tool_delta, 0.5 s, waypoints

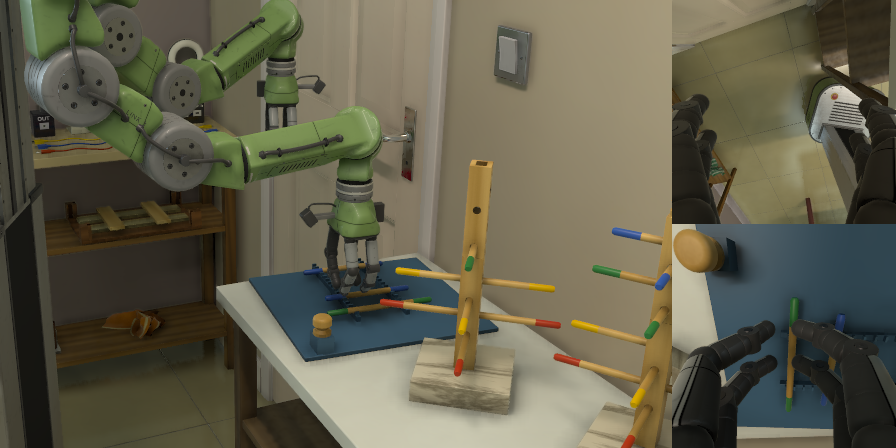R 41 631 1417, 0 100 -1, -40 1 92, 14, tips 18 -15 146, 18 15 147, -18 15 147, -18 -15 147. L -101 524 1869, 0 100 0, 14 0 -99, 126, tips 18 74 147, 18 -74 147, -18 -74 147, -18 74 147. Base. Camera 712, 1 35 94, 100 -3 0

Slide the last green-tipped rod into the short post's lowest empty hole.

R490511509500499505501t500500500i500500500m500500500r500500500 L500500500 B500500500
